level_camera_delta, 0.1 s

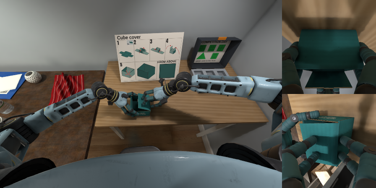R 40 511 267, -61 79 -2, 79 61 1, 42, tips 19 -30 130, 19 28 130, -19 28 130, -19 -29 130. L -39 550 266, 66 75 3, -3 -1 100, 103, tips 18 59 132, 19 -60 132, -19 -59 133, -19 59 133. Base. Head -4 58. Camera 598, 0 85 53, 100 0 0

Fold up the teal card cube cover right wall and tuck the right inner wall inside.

R500513500500500495458t500519495i500473491m500473491r500528491 L500501500500500500485t499479503i501534503m501530503r501467503 B500500500 E500500
